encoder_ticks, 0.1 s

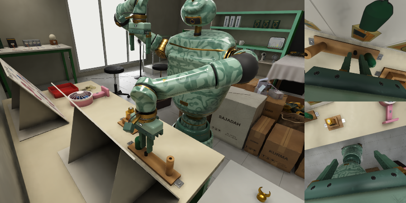R joints 143 39 -90 112 -95 125 -147, 385 -148 318, 0 0 -100, 0 -100 0, 110. L joints 113 22 -115 68 133 -90 69, 622 168 48, -1 1 -100, 1 -100 -1, 23. Torso joints 230. Base. Camera 912 485 444, -63 -64 -45, -72 69 2
3680,2492,1019,3326,969,3472,375,110,3331,2295,745,2827,3558,1028,2839,23,230,0,0,2048

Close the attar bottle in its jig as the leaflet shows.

3680,2492,1019,3326,969,3472,375,110,3304,2292,745,2819,3531,1053,2829,23,230,0,0,2048
